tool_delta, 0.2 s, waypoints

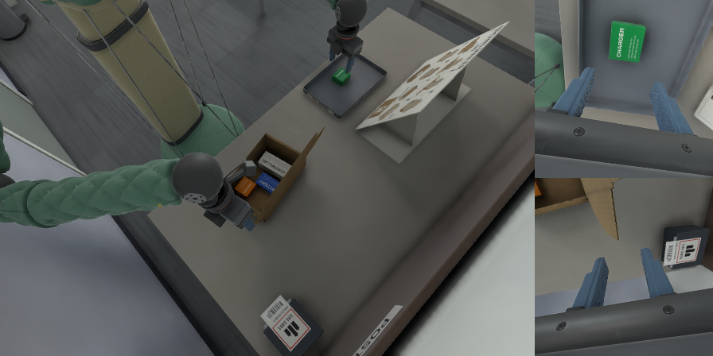R -118 657 157, 21 97 -14, 79 -25 -56, 40. L 185 817 752, 0 100 0, 65 0 -76, 66. Base. Camera 929, -8 93 37, 100 9 0

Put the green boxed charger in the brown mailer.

R500500500 L528493501501501491500 B500500500
